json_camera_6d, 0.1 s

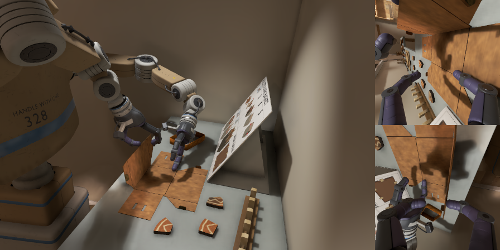R -129 64 796, 34 71 61, -92 13 36, 37, tips 0 -30 130, 0 23 129. L -44 122 811, -29 81 -51, 1 54 84, 66, tips 0 40 143, 0 -42 144. Base. Camera 495, 6 -91 -41
{"right": {"position": [-0.129, 0.064, 0.796], "rotation": [-0.176, 0.689, -0.703, -0.923, 0.134, 0.362], "gripper": 0.037, "thumb": [0.000, -0.030, 0.130], "index": [0.000, 0.023, 0.129]}, "left": {"position": [-0.044, 0.122, 0.811], "rotation": [-0.957, -0.241, 0.160, 0.006, 0.535, 0.845], "gripper": 0.066, "thumb": [0.000, 0.040, 0.143], "index": [0.000, -0.042, 0.144]}, "base": [0.000, 0.000, 0.000]}

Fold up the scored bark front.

{"right": {"position": [-0.110, 0.075, 0.774], "rotation": [-0.174, 0.688, -0.705, -0.893, 0.191, 0.407], "gripper": 0.039, "thumb": [0.000, -0.030, 0.130], "index": [0.000, 0.026, 0.130]}, "left": {"position": [-0.045, 0.126, 0.813], "rotation": [-0.956, -0.247, 0.155, -0.001, 0.535, 0.845], "gripper": 0.082, "thumb": [0.000, 0.056, 0.143], "index": [0.000, -0.042, 0.144]}, "base": [0.000, 0.000, 0.000]}
